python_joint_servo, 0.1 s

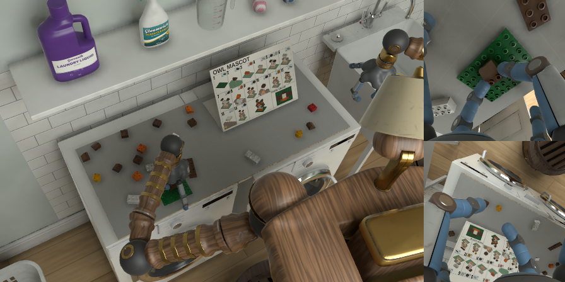R joints 70 101 -78 125 106 -94 -34, 531 -319 384, 0 0 -100, 0 100 0, 44, tips 0 -32 179, 146 0 158, 0 32 179, -146 0 158. L joints 88 60 -100 118 59 -96 135, 506 442 45, -1 1 -100, 24 -97 -1, 25, tips 0 21 178, 115 0 177, 0 -24 178, -115 0 177. Torso joints 408. Base. Camera -360 587 1674, 53 -18 -83, -25 -97 5
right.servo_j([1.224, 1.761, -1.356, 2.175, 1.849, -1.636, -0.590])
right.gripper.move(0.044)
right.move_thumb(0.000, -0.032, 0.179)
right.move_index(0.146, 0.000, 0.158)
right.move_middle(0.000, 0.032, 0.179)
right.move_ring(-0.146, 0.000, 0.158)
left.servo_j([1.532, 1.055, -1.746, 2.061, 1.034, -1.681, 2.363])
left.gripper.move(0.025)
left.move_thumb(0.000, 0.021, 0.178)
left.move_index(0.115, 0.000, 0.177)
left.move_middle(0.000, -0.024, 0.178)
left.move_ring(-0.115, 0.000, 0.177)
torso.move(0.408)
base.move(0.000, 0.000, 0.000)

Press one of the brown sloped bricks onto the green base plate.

right.gripper.move(0.043)
right.move_index(0.146, 0.000, 0.157)
right.move_middle(0.000, 0.031, 0.178)
right.move_ring(-0.146, 0.000, 0.157)
left.servo_j([1.534, 1.051, -1.751, 2.056, 1.029, -1.677, 2.359])
left.gripper.move(0.010)
left.move_thumb(0.000, 0.000, 0.166)
left.move_middle(0.000, 0.010, 0.156)
